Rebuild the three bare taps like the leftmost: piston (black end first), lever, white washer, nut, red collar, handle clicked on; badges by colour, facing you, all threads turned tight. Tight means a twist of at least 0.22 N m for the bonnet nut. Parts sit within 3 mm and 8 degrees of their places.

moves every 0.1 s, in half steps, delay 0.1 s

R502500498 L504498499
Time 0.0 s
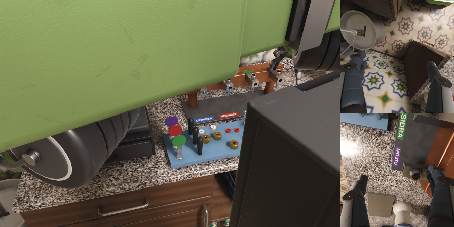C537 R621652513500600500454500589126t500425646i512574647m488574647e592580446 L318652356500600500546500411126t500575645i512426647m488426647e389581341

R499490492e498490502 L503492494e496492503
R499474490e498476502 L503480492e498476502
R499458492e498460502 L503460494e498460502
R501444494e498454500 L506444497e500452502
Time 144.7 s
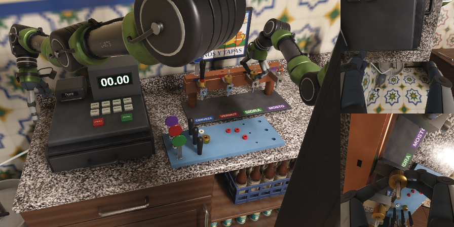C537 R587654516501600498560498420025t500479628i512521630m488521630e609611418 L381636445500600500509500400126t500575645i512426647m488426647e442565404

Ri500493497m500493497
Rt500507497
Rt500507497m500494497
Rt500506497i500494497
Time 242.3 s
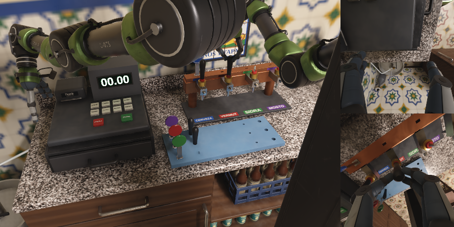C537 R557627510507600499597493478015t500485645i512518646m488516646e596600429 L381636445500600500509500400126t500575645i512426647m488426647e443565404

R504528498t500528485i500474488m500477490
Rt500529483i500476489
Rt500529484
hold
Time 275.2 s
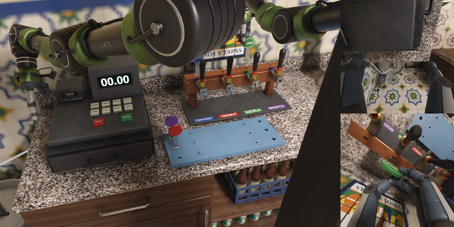C537 R578622538504599486441491420000t500500642i512510646m488495641e591574449 L381636445500600500509500400126t500575645i512426647m488426647e443566404

hold
hold
R505506491500498500500
R506512484501496502500
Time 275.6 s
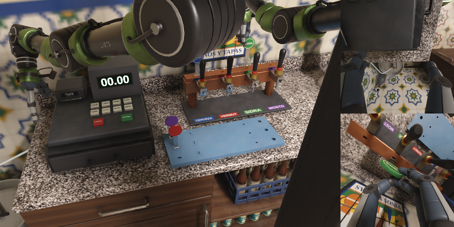C537 R578623538504599486441491420000t500500642i512510646m488495641e591574449 L381636445500600500509500400126t500575645i512426647m488426647e443566404

R507518482
R506516484501496502500
R506512489
R505508491
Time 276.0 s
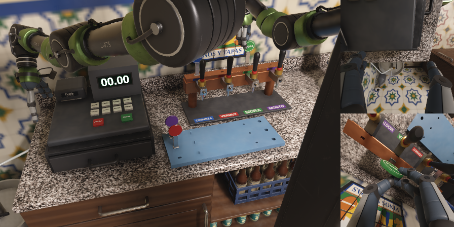C537 R578626536503599486442490419000t500500642i512510646m488495641e591578447 L381636445500600500509500400126t500575645i512426647m488426647e443566404

R504504494498498501500t500529480i500460470
hold
hold
R505498496500500500500
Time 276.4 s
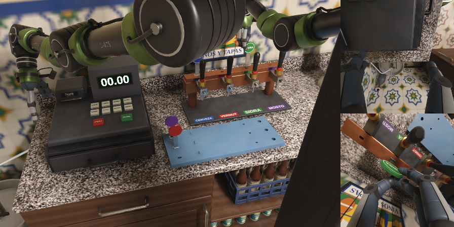C537 R578627536503599485443490418000t500499643i512510646m488495641e592579446 L381636445500600500509500400126t500575645i512426647m488426647e443566404

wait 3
R503498497502502499500i500459469
R503502497
R503504497
R503508497
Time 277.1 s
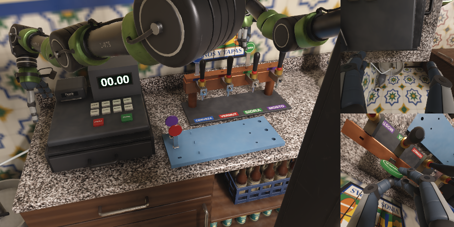C537 R578627536503599486443490419000t500499643i512510646m488495641e592579446 L381636445500600500509500400126t500575645i512426647m488426647e443566404

R503508497
R503510497
R503510497
R505510496
